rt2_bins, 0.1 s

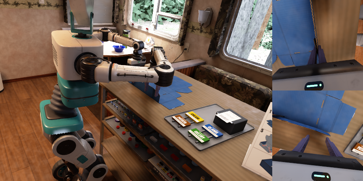R 468 -112 67, 1 0 -100, 31 -95 0, 74. L 470 120 39, 0 0 -100, -99 -17 0, 7. Base. Camera -179 -1020 628, 45 77 -45, 88 -46 11

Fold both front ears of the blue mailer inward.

0 128 128 122 128 128 128 108 128 128 128 128 128 128 255 128 128 128
